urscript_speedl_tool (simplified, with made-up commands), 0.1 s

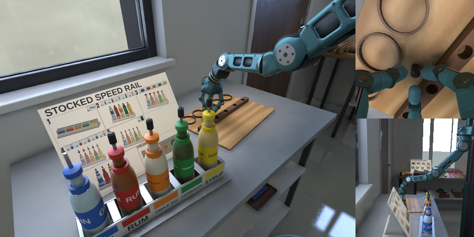R 125 452 797, -1 100 0, 74 1 -67, 24, tips 0 -20 152, 17 10 152, -17 10 152. Base. Camera 503, -3 52 85, 100 6 0

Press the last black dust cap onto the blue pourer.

speedl(in_tool([0.000, 0.004, 0.056, 0.00, 0.00, 0.00]), a=5)
rq_move(239)
set_thumb([0.000, 0.000, 0.000])
set_index([0.000, 0.000, 0.000])
set_middle([0.000, 0.000, 0.000])
set_base([0.000, 0.000, 0.00])
